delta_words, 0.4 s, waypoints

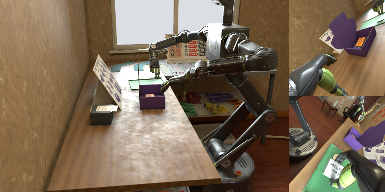R 82 630 2094, -1 100 0, 11 0 -99, 51, tips 15 13 124, 23 79 125, 6 79 125, -10 41 57, -21 41 52. L 146 527 1399, -22 97 12, 84 25 -48, 96, tips 15 13 123, 21 -105 124, 4 -106 125, -13 -107 121, -28 -104 102. Base. Camera 1447, -1 36 93, 100 2 0

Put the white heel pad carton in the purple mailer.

R left 14 up 45 near 73 cw 23 close 14t500518497i499491499m500491498r499503499l500501498 L near 1 tipaway 0t499500500i500501501m500500500r499500500l501501500 B500500500
